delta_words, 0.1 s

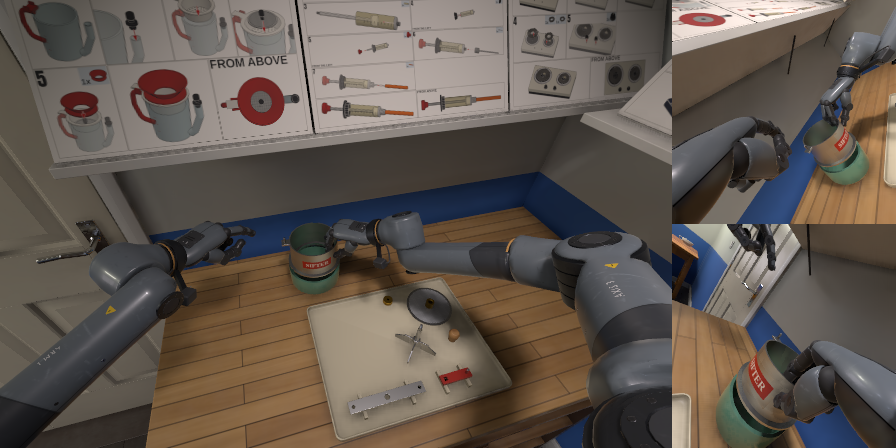R -2 603 575, -32 93 16, -82 -36 45, 0, tips 17 40 123, 24 54 125, 6 54 124, -14 43 56. L -220 494 460, 19 90 39, -41 43 -80, 0, tips 35 -77 94, 29 -110 121, 6 -40 65, -13 -37 60. Base. Camera 742, 0 66 75, 100 0 0

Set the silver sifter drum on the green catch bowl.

R down 4 tipleft 1t505529486i499483492m500486492r500500500 L right 0t500500500i500500500m500500500r500500500 B500500500
